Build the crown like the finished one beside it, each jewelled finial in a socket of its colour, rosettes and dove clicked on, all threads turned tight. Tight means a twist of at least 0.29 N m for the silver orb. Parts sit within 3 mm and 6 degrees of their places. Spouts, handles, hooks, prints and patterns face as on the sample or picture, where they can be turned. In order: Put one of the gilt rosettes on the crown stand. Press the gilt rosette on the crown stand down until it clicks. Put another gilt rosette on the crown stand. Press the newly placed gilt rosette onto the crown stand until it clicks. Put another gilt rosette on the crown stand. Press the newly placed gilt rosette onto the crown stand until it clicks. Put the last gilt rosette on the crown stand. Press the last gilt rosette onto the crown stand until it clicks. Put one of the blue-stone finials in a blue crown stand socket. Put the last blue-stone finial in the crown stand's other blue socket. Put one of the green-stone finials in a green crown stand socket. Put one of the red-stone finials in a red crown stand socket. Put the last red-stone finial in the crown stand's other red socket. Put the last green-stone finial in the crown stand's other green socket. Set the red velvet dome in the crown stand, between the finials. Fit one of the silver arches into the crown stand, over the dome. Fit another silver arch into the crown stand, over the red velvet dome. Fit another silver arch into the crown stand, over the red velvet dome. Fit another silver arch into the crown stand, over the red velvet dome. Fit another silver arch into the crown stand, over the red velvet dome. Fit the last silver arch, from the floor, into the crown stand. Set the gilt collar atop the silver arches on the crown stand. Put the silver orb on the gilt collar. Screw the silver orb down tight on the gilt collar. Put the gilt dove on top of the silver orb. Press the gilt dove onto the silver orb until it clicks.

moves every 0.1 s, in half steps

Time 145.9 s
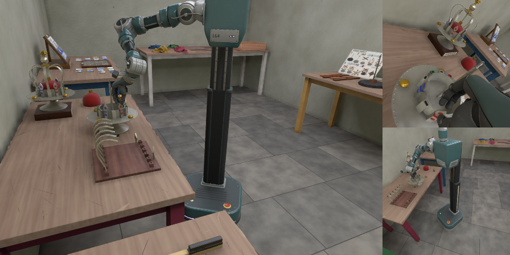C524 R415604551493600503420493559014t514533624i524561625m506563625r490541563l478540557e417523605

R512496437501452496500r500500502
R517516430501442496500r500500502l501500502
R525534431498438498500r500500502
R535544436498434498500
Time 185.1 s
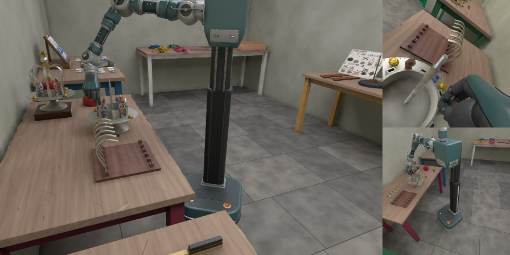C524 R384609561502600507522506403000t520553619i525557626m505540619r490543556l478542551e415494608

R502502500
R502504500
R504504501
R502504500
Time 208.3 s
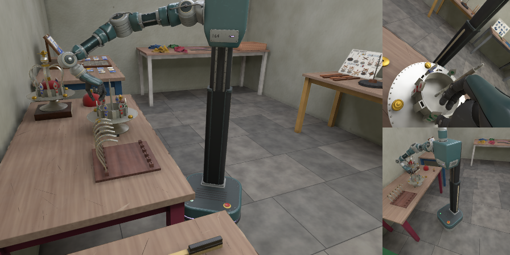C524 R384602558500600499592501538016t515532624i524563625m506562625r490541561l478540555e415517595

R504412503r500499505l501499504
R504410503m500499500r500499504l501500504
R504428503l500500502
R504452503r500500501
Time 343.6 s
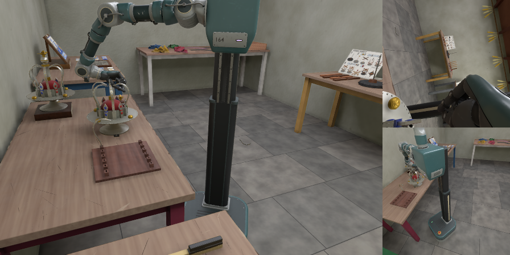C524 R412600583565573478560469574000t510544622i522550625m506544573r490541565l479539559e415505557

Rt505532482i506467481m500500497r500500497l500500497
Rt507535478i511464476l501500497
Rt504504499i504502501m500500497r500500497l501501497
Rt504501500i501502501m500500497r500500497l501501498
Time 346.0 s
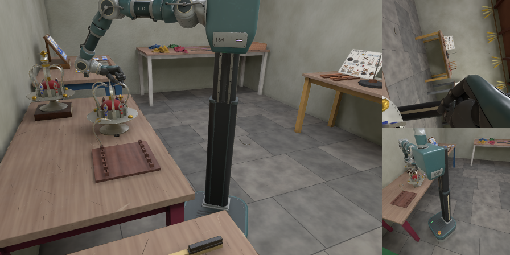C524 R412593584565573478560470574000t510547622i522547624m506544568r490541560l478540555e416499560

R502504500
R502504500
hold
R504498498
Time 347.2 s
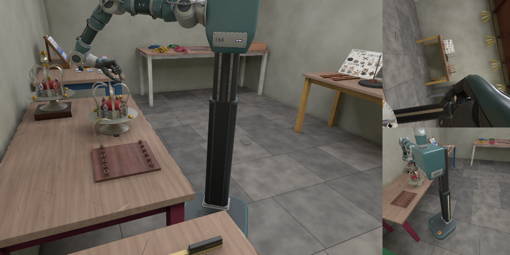C524 R407582582566573481556470577007t511531624i520563626m506544573r490541563l478540557e417491563

R496438445498466502500t502499500i498502500r500500502
R500450436498456502500t502500500i498500500l500500501
R501470428498444502500i498500500r500499501
R501488424496438503500t501500500r500499501
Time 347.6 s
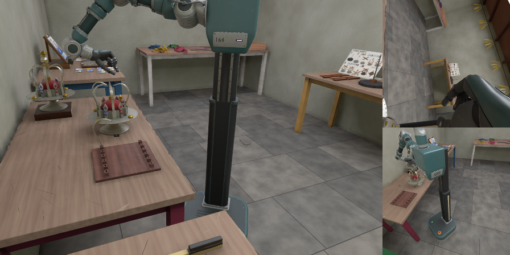C524 R406571570567574502528472592009t513529624i517564626m506544574r490541565l478540558e421481567

R501500424496436503500i499499500l501499501
R503506428496434502500r500500501
R505510428494434501500
R505512428494434501500t502501500i499500500
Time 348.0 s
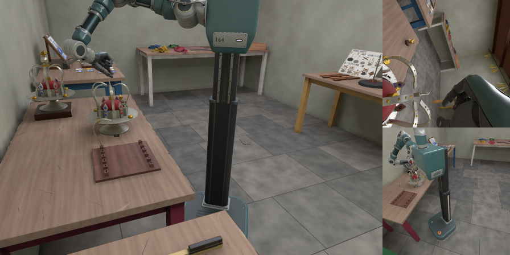C524 R405572555557576531480476595009t514530624i516564626m506544574r490540566l479539559e419483565

R505514428494434499500e486536480
R504518430494434497500t501501500i499500500e486542480
R504522430494434497500
R506526430494432499500
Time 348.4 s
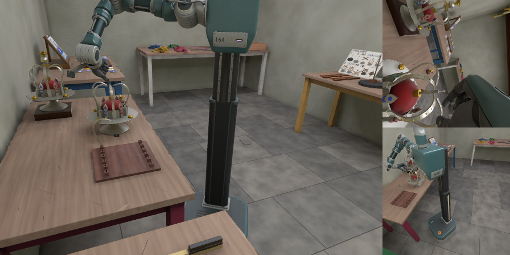C524 R405576540537577552436480575008t515530624i515564626m506544574r490540566l479539559e417491560

R506528432494432497500
R508532432495432495500
R506536434497434496500
R506536434497434496500
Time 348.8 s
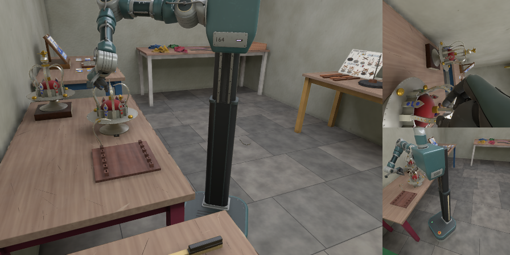C524 R405583525510579561407485534008t515531624i515564626m506544574r490540566l479539559e415500555

R506536434497432496500
R506536436497432496500
R506538436497438496500
R504540436497444494500
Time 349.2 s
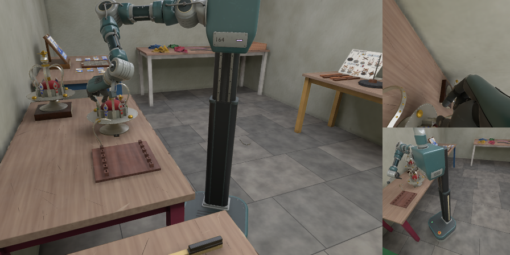C524 R405591510483580557402489486008t515531624i515564626m506544574r490540566l479539559e414507551

R501542438498454496500
R501546444500464498500
R501550456498476498500
R502552468498486498500
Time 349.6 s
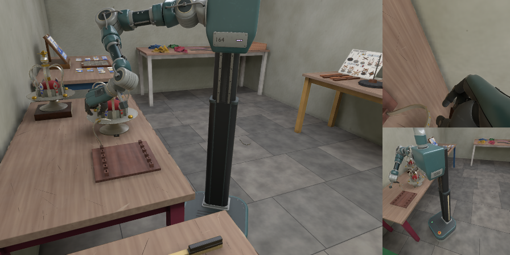C524 R405600499471581551408491461008t515531624i515564626m506544574r490540566l479539559e415515547

R502548482
R501542494500498500500
R502530500
R502518502
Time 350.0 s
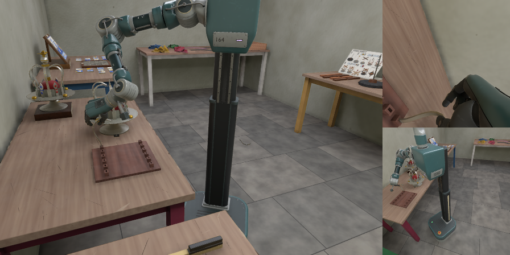C524 R404611495469581550410492457008t515531624i515564626m506544574r490540566l479539559e416522544

hold
R502500502
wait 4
R502498502
hold
hold
hold
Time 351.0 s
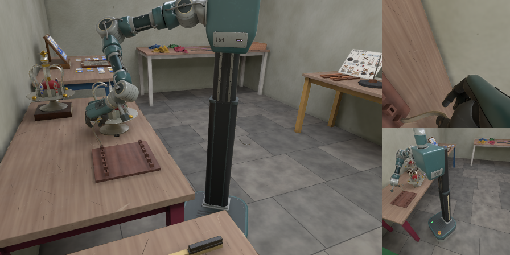C524 R404612495469581549410492457008t515531624i515564626m506544574r490540566l479539559e416523543

R495504507498498502500
R488510515
R486516518498500500500
R486520518
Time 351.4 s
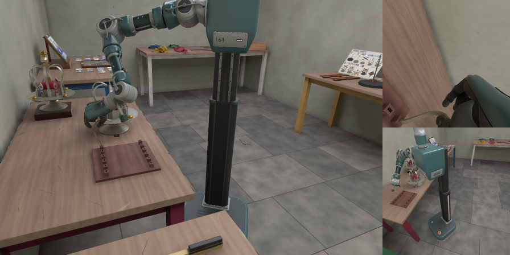C524 R402614497468582548411491456008t515531624i515564626m506544574r490540566l479539559e416522545

R490520517
R492518515
R497512510
R499506506
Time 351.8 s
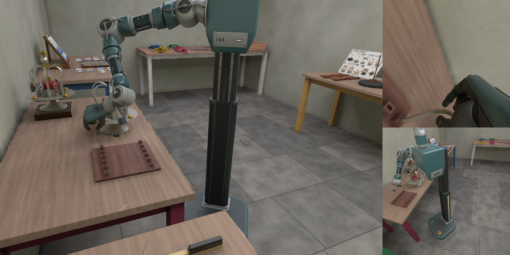C524 R399618500469582548410491456008t515531624i515564626m506544574r490540566l479539559e416522545

hold
hold
hold
Rt500504500i501494500
hold
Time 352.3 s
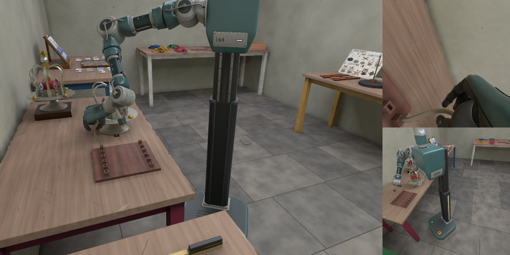C524 R399619500469582548410491456007t515531624i516563626m506544574r490540566l479539559e416522545

Rt500504500i501494500
Rt500504500i500494500
Ri500494500
Rt499504500i500494499
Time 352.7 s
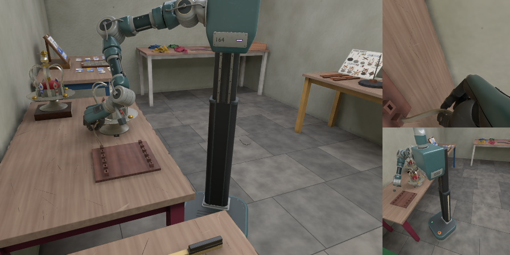C524 R399619500469582548410491456000t515536624i516555626m506544574r490540566l479539559e416522545

Rt500504500
Rt500503499i501495498m500500499
Rt501507497i502491497m500500497r500500498l500500498
Rt501510496i502488496r500500497
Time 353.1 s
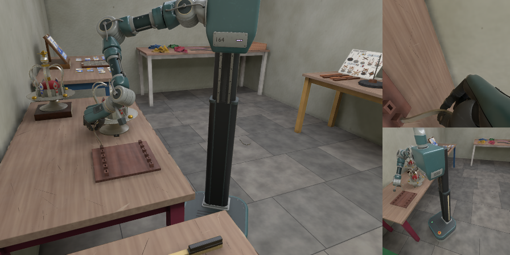C524 R399619500469582548410491456000t515537624i517553626m506544573r490540565l479539558e416522545

R502496500m500500497l501500497
R504490500m500500497r500500497
R504480502m500500497r500500497l501501498
R502470502m500500497l501500498
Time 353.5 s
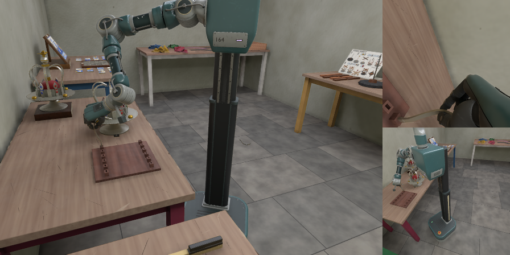C524 R400616500469582548410491456000t515537624i517552626m506544569r490540562l479540556e416521546

R502464500m500500497r500500497l500500498
R502460500
R502464500m500500497r500501497l500500498
R502474500
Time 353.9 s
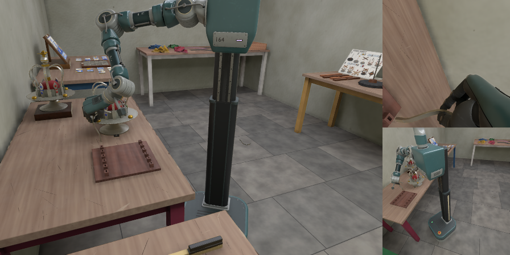C524 R399609500468582548411491456000t515537624i517552626m506544565r490541559l479540553e415516548

R502484502i502490497m500500497r500501498l500501498
hold
hold
Rt501510497m500501499r499501499l500501499
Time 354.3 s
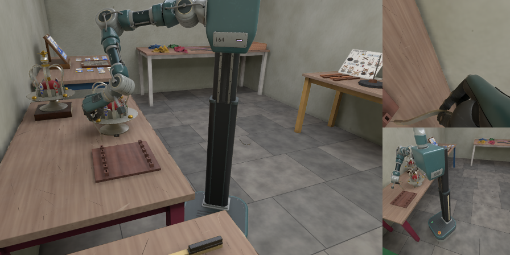C524 R399607500468582548411491456000t515536624i517551626m506544563r490541557l478541552e415515548

hold
R511490509500506500500
R523472525500518500500i501492497r500501499
R535456541500530502500
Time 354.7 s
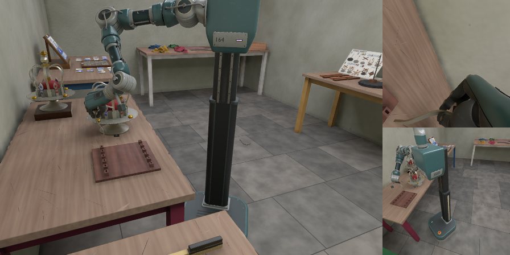C524 R403604504473582551407491465000t515536624i517552626m506545563r490542556l478542551e414513549

R542446549500542502500t502512496
R546442554500554502500
R543440558500562502500
R539440559500566500500
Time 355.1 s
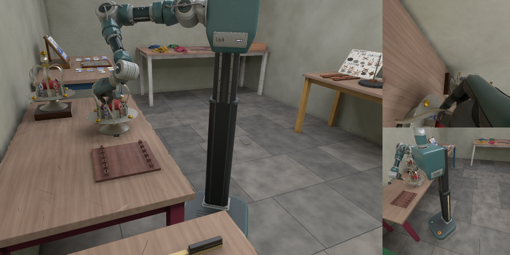C524 R412591516494582557401490504000t516537624i517552626m506545563r490543556l478542551e414508551

R537438561502568500500
R533438560502570502500
R529440562502570502500e508446535
R525440563500570500500
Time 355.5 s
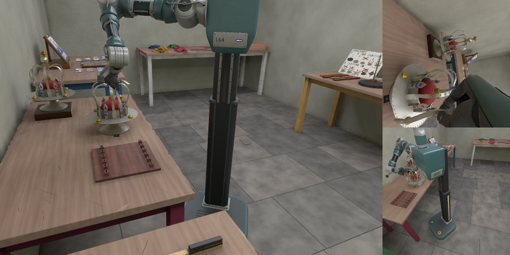C524 R419580527518582554412488547000t516537624i517552626m506545563r490543556l478542551e415497556

R520440567500570500500
R516440568502570500500
R512440570502570500500e536400539
R506438569500570500500e544384521
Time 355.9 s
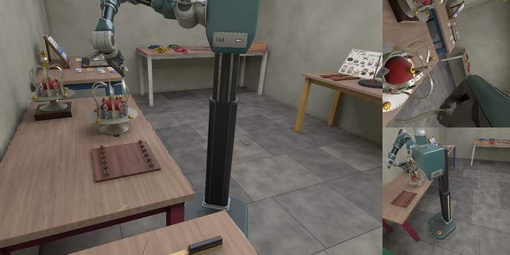C524 R423568542543582539447488584000t516537624i517552626m506545563r490543556l478542551e421479566

R500438568502570502500e550390516
R496440570502570502500
R491442571500568500500
R489450575500568500500
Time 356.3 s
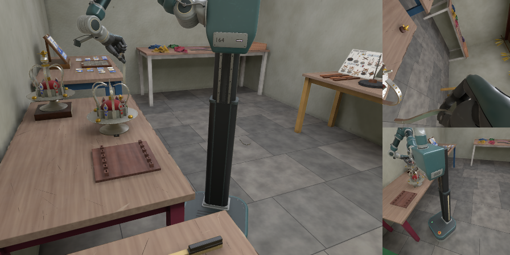C524 R422553558557582509503487599000t516537624i517552626m506545563r490543556l478542551e433459572

R487462577502566500500
R483482575502562500500
R481508572502554500500
R482538566502542500500e484536516
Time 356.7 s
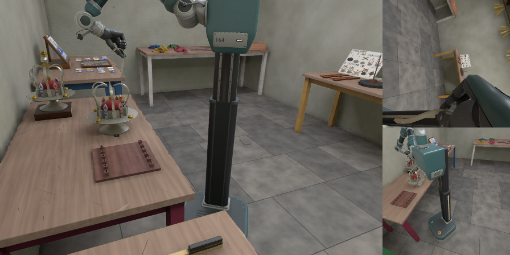C524 R418552573555582484545486588000t516537624i517552626m506545563r490543556l478542551e438456576

R485564555502530500500
R487586543500520500500
R490600531500512500500e456578497
R493600521502506500500e458582495
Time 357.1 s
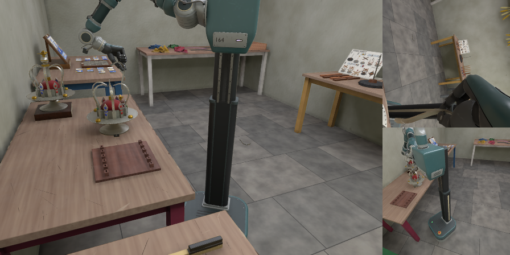C524 R415572582553581476557486581000t516537624i517552626m506545563r490543556l478542551e430469578

R496588514502504502500e463570486
R499568510
R499544508502502502500
R500524504
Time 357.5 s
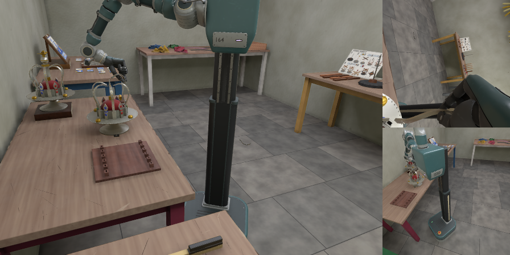C524 R414585584552582476559486579000t516537624i517552626m506545563r490543556l478542551e424480575

hold
hold
hold
hold
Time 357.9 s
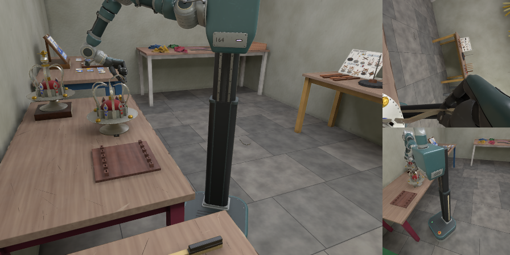C524 R414586584552582476559486579000t516537624i517552626m506545563r490543556l478542551e424481574

hold
R502500496
hold
R504498497
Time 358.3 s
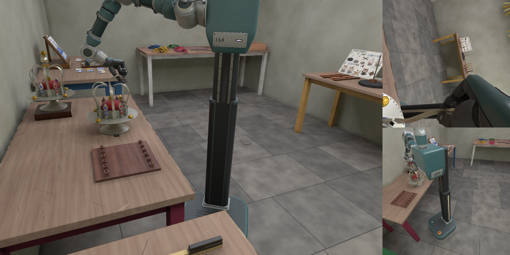C524 R414586584552582476559486579000t516537624i517552626m506545563r490543556l478542551e424481574

hold
hold
R502502498496498500500
R502506498
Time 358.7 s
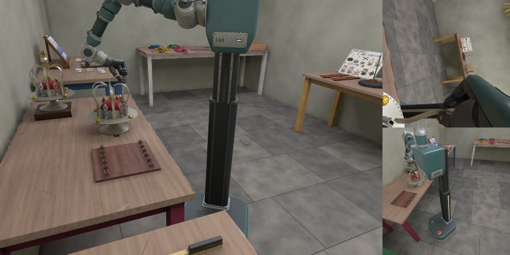C524 R414586584552582476559486580000t516537624i517552626m506545563r490543556l478542551e424481574

R502506498496496502500
R502504498496496502500
R502502498
Rt503510496
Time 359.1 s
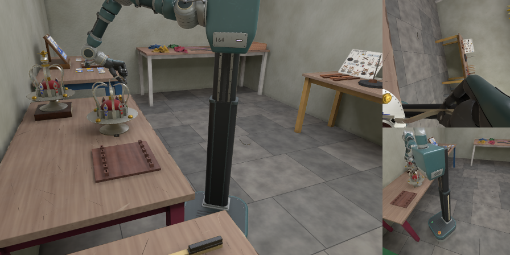C524 R414588584552581475557489581000t516537624i517552626m506545563r490543556l478542551e424482574

hold
hold
R504500498500498502500
hold
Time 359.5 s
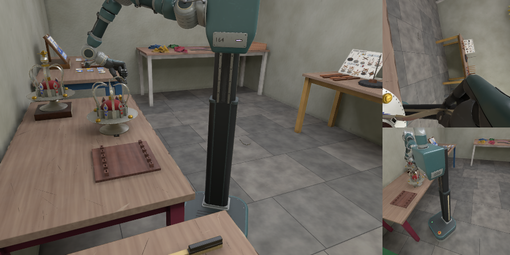C524 R414588584552582475556489582000t518537624i517552626m506545563r490543556l478542551e424482574

R504502498
Rt500510497
R502504498
R502504498
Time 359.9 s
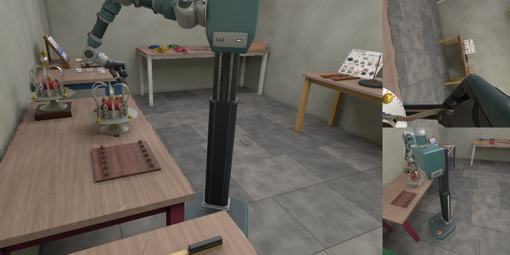C524 R414589584552582475556489582000t517537624i517552626m506545563r490543556l478542551e424482574

R502504498
R502506498
R502498498
hold
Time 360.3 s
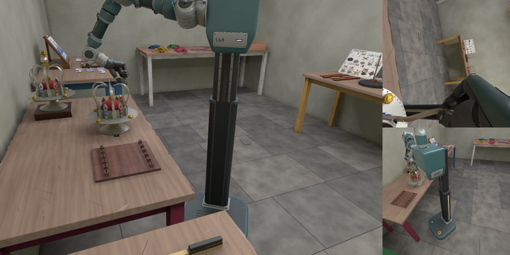C524 R414589584552582475556489582000t517538624i517553626m506545563r490543556l478542551e423483574

hold
hold
hold
hold
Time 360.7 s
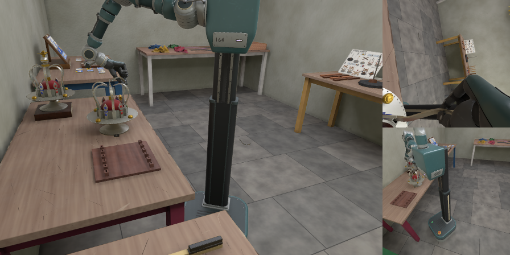C524 R414589584552582475556489582000t517538624i517553626m506545563r490543556l478542551e423482574

R502502498
R502504498
hold
hold
R500496496
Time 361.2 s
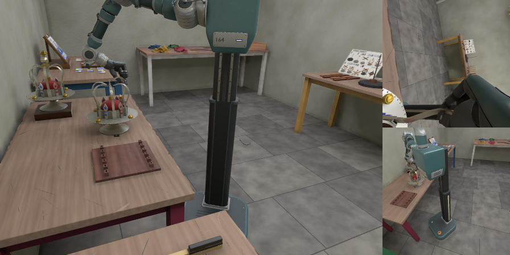C524 R414590584552582475556489582000t516538624i517553626m506545563r490543556l478542551e423483574

R500492496
R502492498
hold
hold
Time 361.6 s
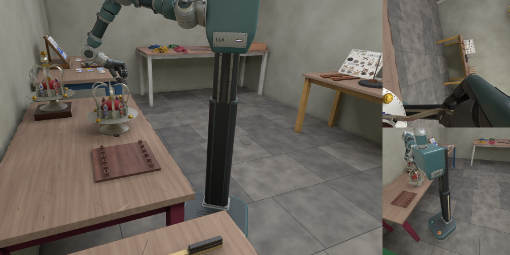C524 R414589584552582475556489582000t517538624i517553626m506545563r490543556l478542551e424482574

hold
R502498498500498500500
R502498496498490502500
R504498497496484503500
